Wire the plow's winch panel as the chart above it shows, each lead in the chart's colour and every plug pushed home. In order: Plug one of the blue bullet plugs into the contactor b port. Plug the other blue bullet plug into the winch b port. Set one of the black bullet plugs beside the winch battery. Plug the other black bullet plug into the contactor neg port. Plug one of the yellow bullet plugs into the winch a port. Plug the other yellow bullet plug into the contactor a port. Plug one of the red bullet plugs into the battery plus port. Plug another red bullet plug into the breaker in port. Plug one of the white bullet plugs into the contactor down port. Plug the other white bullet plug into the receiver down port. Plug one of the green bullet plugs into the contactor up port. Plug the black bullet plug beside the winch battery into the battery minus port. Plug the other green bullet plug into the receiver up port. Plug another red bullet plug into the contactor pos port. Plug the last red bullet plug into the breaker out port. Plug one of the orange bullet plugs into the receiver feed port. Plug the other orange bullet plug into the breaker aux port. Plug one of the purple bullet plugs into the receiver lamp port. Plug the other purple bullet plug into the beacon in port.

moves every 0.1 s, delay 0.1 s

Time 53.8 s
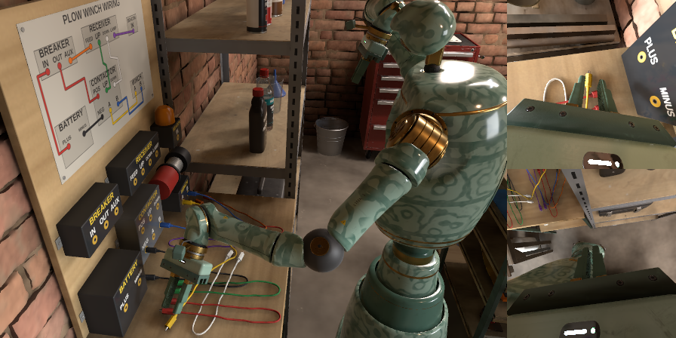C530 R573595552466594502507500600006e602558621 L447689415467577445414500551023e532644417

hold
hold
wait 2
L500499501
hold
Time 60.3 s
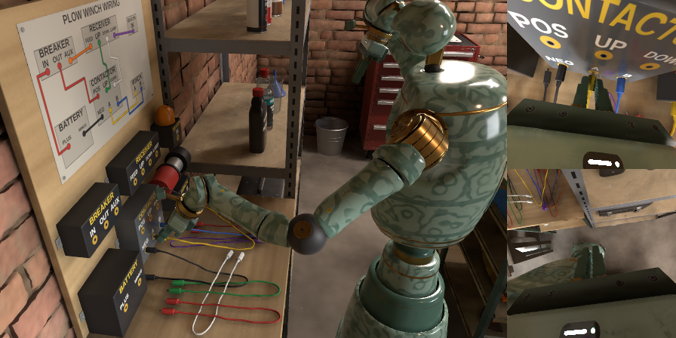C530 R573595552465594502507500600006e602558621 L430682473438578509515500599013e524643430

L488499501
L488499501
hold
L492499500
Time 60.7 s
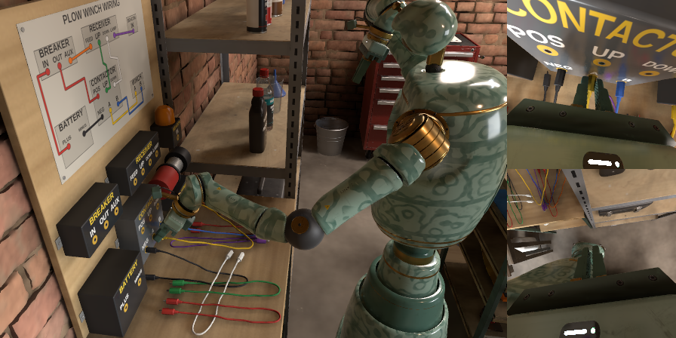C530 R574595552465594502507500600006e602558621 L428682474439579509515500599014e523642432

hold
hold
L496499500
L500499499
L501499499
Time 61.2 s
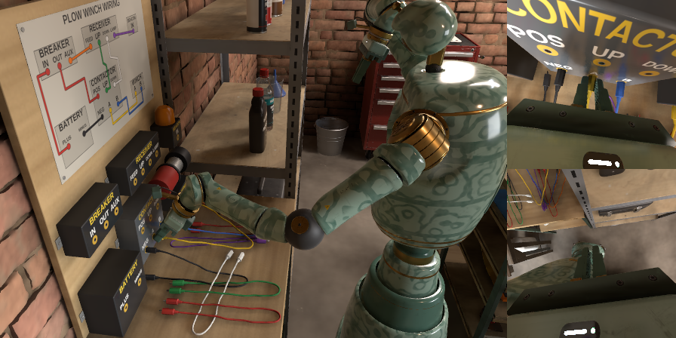C530 R573595552466594502507500600006e602558621 L428682474439579509515500599013e524642431

L501499500501500501510
hold
L500499500
hold
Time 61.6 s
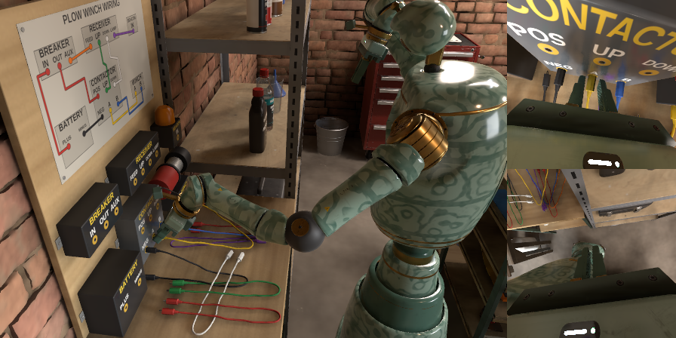C530 R573595552466594502507500600006e602558621 L428682474438578510515499599023e524643430

L502498499
L509493498499500500500
L517488498
L522486501500500499500
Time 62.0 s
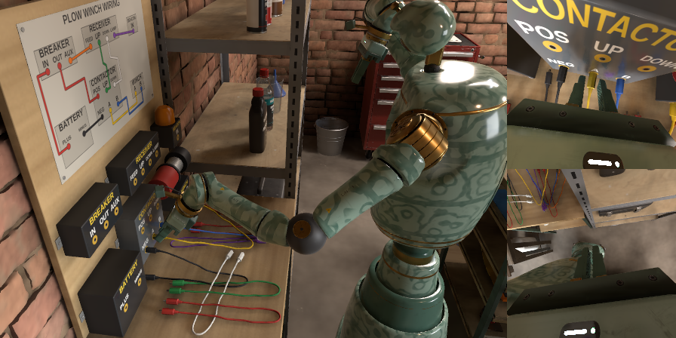C530 R573595552466594502507500600006e602558621 L432679473438578509515500599023e526643427

L523487506500500498500
L525493519499499499500
L525498531500498501500
L525503538500497501500e502511516
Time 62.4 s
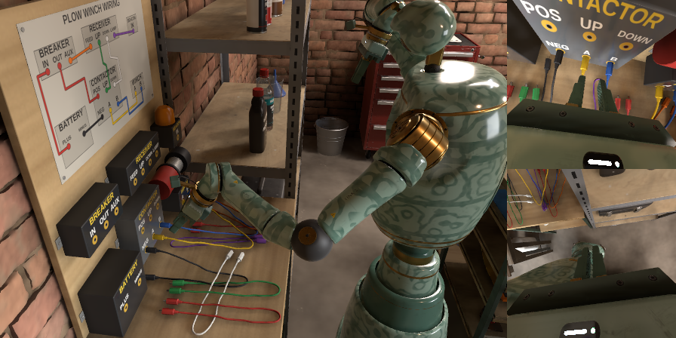C530 R573595552466594502507500600006e602558621 L443676480438578508514500599023e528646427

L523507538500497501500
L519515533501497501500
L516524527501498501500
L511526519500498501500
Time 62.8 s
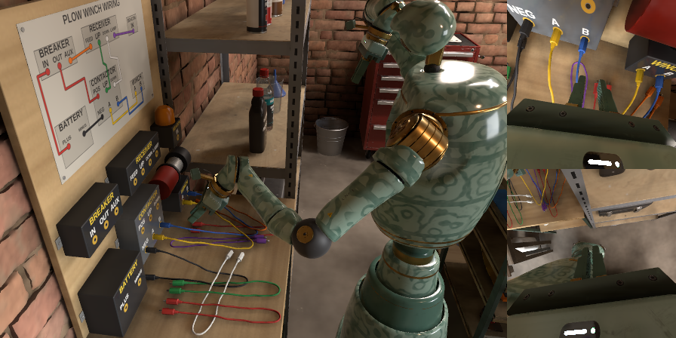C530 R573595552466594502507500600006e602558621 L451682495437577506509500600023e530652435

L507521511500499501500
L503511504
hold
hold
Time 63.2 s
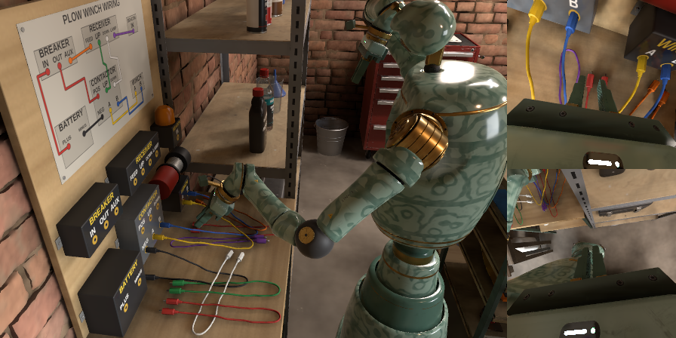C530 R573595552466594502507500600006e602558621 L453688498436577505508500600023e532654438

hold
L495506500500499500500
L490511500500498500500
L493512500
L497511501
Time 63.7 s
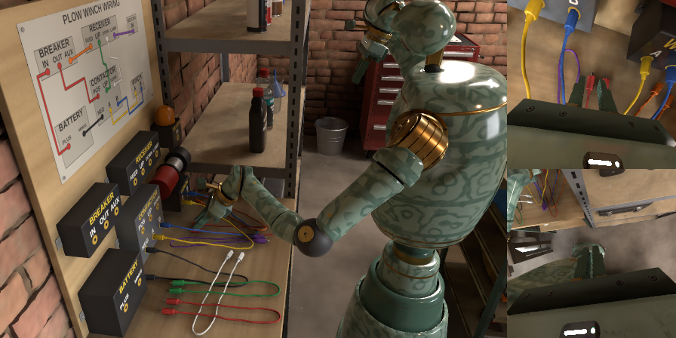C530 R573595552466594502507500600006e602558621 L450692498436577504506500600023e531654440

L499510500
L500509499
L501506500
hold
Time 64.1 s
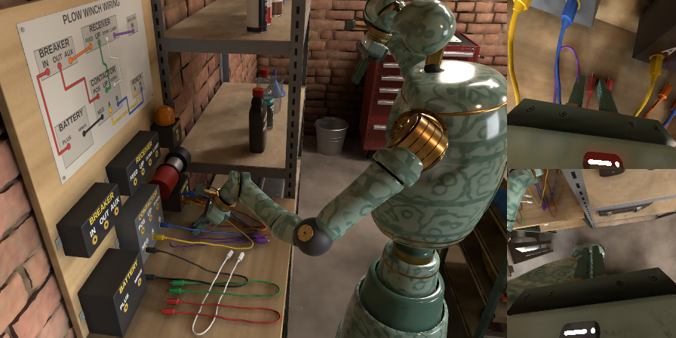C530 R573595552466594502507500600006e602558621 L450696498436577504506500600023e532655440

hold
L500500500500500500476
hold
hold
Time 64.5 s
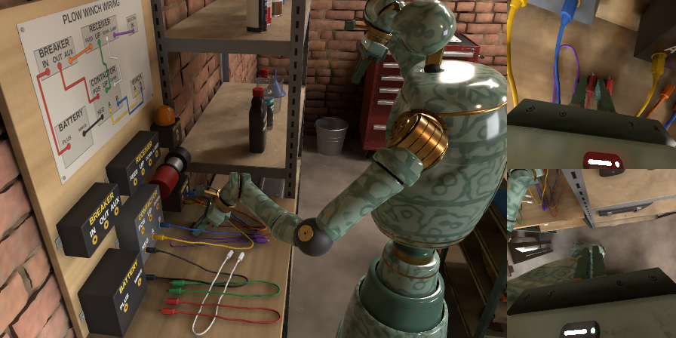C530 R573595552466594502507500600006e602558621 L450696498436577504506500600013e532655440

hold
L501498500
L503487500
L505474500
L504462501501501501500e494492495
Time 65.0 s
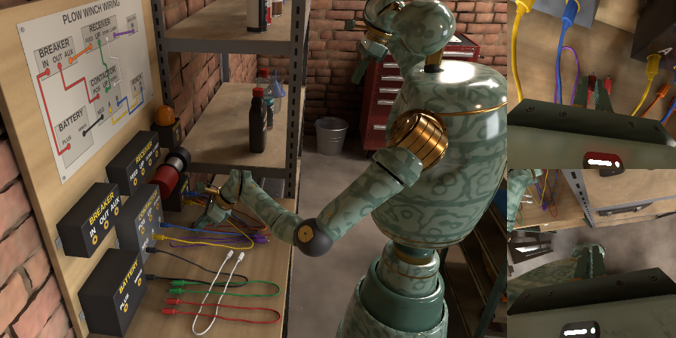C530 R573595552466594502507500600006e602558621 L451691498436577504507500600013e531654440

L501455502e491489497
L499451502500501501500
L499451502500501501500
L499450502500502502500
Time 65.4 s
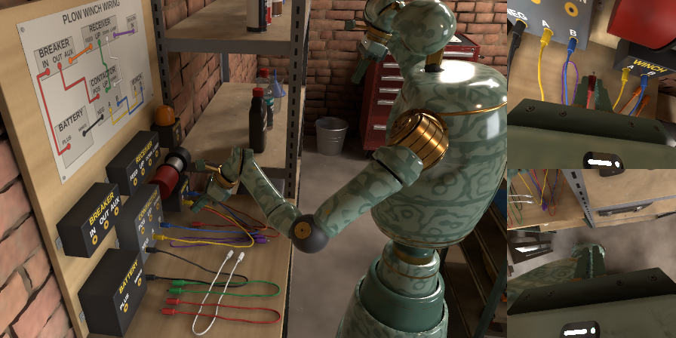C530 R573595552466594502507500600006e602558621 L451670499435576506508499600013e527650439

L500450502
L501450500500501502500e487486506
L501451498500501502500e487484505
L502452497500501501500
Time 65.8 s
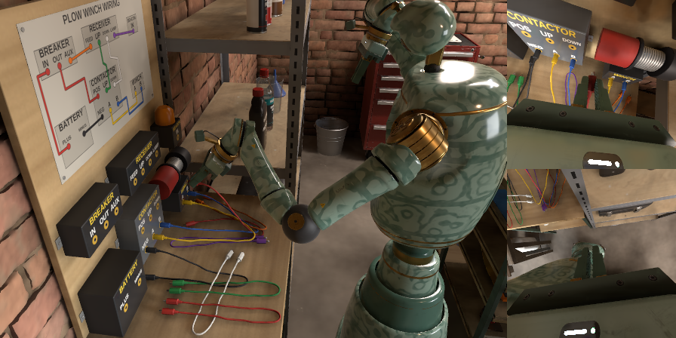C530 R573595552466594502507500600006e602558621 L451646499433573508511499599013e522644442

L502452496500501501500
L502453495500501501500
L503452494500502502500
L503452494
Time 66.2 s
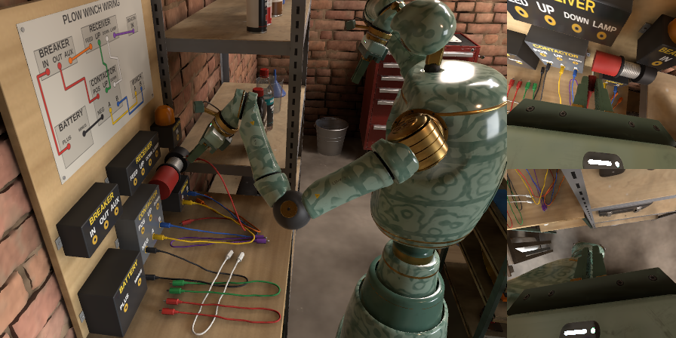C530 R573595552466594502507500600006e602558621 L452627497431572510513499599013e517636446

L503453494500501501500
L503460496500501501500
L502469497e491477497
L501483498500500501500e494484493
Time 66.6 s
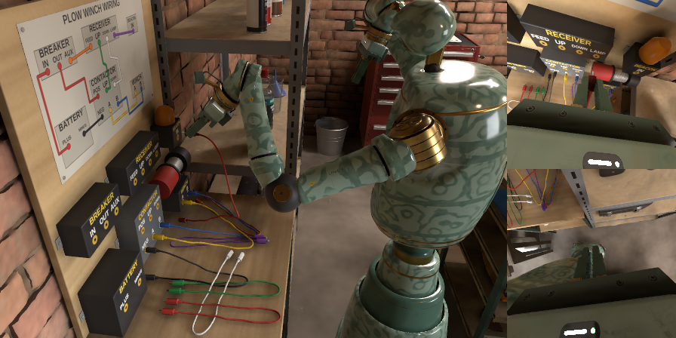C530 R573595552466594502507500600006e602558621 L453609495431571511515500599013e512626448

hold
hold
hold
hold
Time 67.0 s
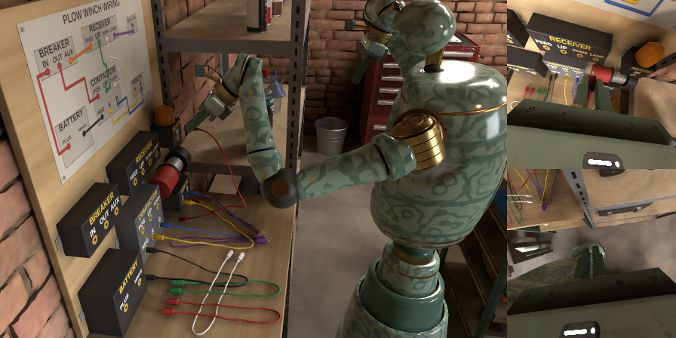C530 R573595552466594502507500600006e602558621 L453608495430571511515500599013e512625447

hold
hold
hold
hold
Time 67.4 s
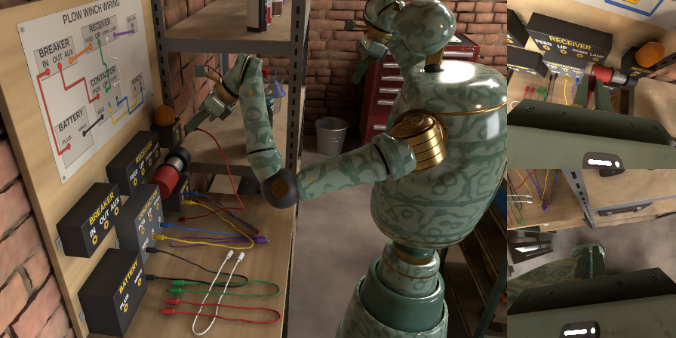C530 R573595552466594502507500600006e602558621 L453608495430571511515500599013e512625447

hold
L515496493e499492480
L531493487e499480458
L542492482e502466444
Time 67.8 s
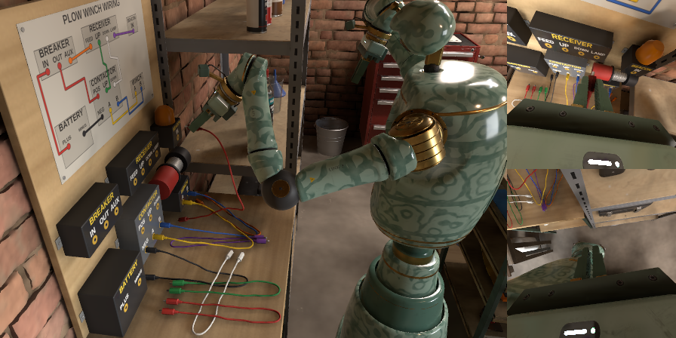C530 R573595552466594502507500600006e602558621 L459607492429570511515500599013e512621439

L547493477e508458439
L541500468e516471442
L532507459500500497500e523488446
L513514455e527507455
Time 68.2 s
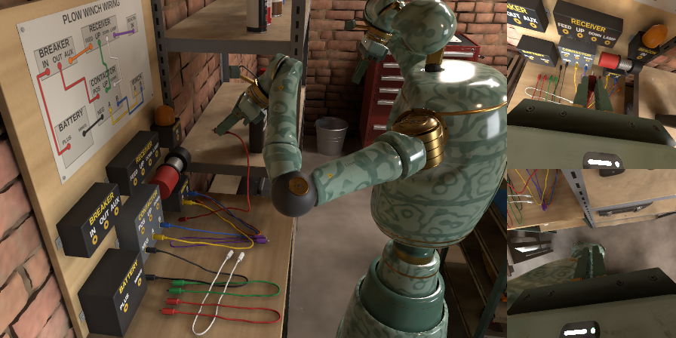C530 R573595552466594502507500600006e602558621 L477606479430570511515500599013e518610414

L497519452499500498500e531518459
L489522452499500498500e534518462
L486522454500500498500e535513466
L485522454e536510470
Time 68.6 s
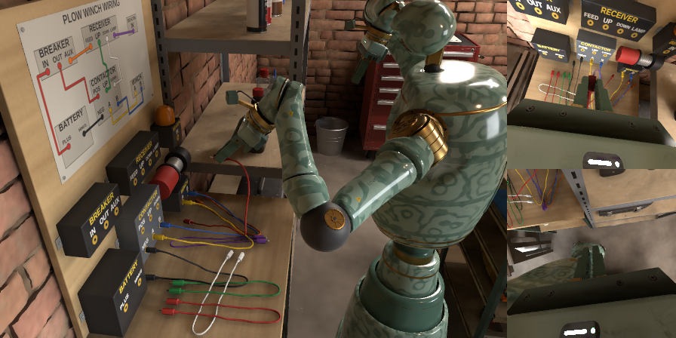C530 R573595552466594502507500600006e602558621 L473616458432573511515499599013e533617397

L485522455499500499500e532512477
L483524455e526523489
L483526458499500499500e519534501
L482532460499499498500e515538508
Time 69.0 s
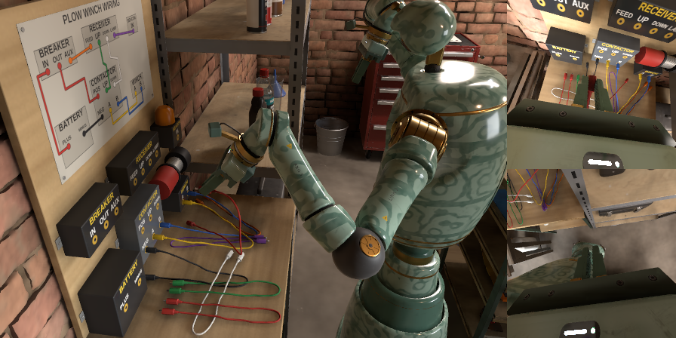C530 R573595552466594502507500600006e602558621 L464628436434574511516499599013e545627391

L482537466
L480542471499499499500
L480545476
L480546479500500499500
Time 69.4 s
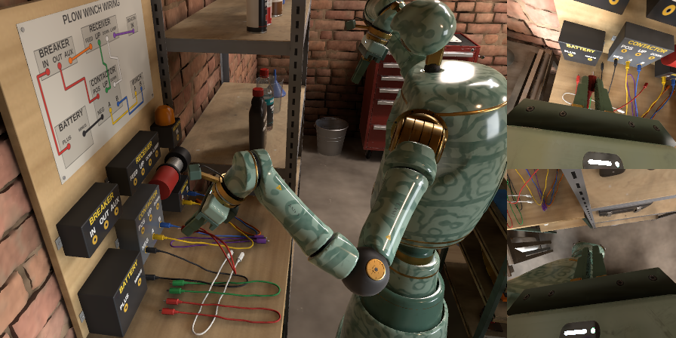C530 R573595552466594502507500600006e602558621 L456644425435575510515500599013e549641397

L479546481500500499500
L479546482e499517516
L480545482499500499500e497514516
L479545482
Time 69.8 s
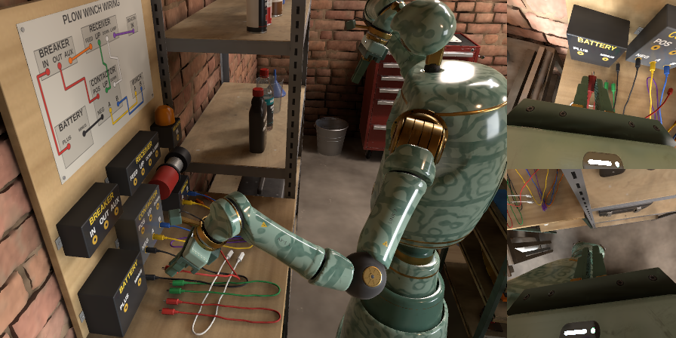C530 R573595552466594502507500600006e602558621 L447664415436576510515500599013e550648403

L479543484500500499500
L477536490
L475526497
L475518502
